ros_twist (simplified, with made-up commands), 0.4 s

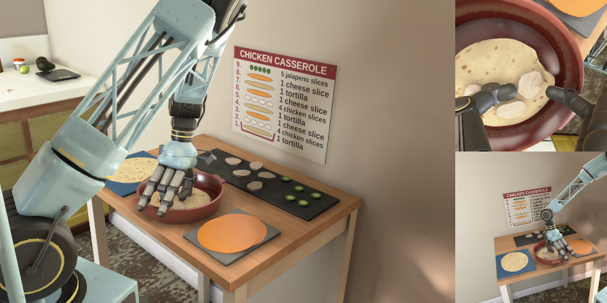R 570 87 888, -23 -2 -97, -97 -8 24, 45, tips 0 -35 158, 30 123 158, 0 33 160, -30 124 158. Base. Camera -273 -534 1496, 80 44 -40, 49 -87 2

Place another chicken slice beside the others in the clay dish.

twist: {linear: {x: 0.002, y: 0.000, z: 0.011}, angular: {x: 0.00, y: 0.00, z: -0.01}}
gripper: {position: 0.047}
thumb: {thumb_x: 0.000, thumb_y: 0.000, thumb_z: 0.000}
index: {index_x: 0.000, index_y: -0.005, index_z: 0.004}
middle: {middle_x: 0.000, middle_y: 0.000, middle_z: 0.000}
ring: {ring_x: 0.000, ring_y: 0.000, ring_z: 0.000}
cmd_vel: {linear: {x: 0.000, y: 0.000}, angular: {z: 0.000}}
